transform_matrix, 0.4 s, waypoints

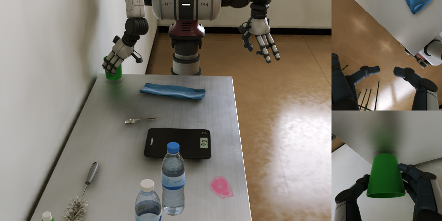R 412 -301 968, -21 -49 -85, 92 -38 -1, 69, tips 0 -46 145, 23 34 146, 0 40 147, -23 37 147. L 500 280 1078, -1 -1 -100, -81 -59 1, 27, tips 0 23 129, 23 -102 129, 0 -22 130, -23 -103 129. Camera 2088 52 1748, -86 -7 -51, -7 100 -1
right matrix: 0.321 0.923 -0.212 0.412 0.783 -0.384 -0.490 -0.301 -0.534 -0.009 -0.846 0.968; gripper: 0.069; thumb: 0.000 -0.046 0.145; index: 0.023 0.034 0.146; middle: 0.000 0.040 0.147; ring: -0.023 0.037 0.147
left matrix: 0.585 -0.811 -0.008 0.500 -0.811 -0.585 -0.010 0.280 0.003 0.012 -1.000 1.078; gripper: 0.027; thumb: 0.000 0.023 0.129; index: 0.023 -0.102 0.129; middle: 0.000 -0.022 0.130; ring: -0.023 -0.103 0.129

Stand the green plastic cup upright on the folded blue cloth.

right matrix: 0.324 0.922 -0.211 0.440 0.783 -0.386 -0.487 -0.246 -0.531 -0.007 -0.847 1.007; gripper: 0.054; thumb: 0.000 -0.037 0.145; index: 0.023 0.032 0.145; middle: 0.000 0.033 0.146; ring: -0.023 0.032 0.146
left matrix: 0.591 -0.807 -0.006 0.499 -0.807 -0.591 -0.003 0.280 -0.001 0.007 -1.000 1.077; gripper: 0.028; thumb: 0.000 0.024 0.130; index: 0.023 -0.102 0.130; ring: -0.023 -0.102 0.130
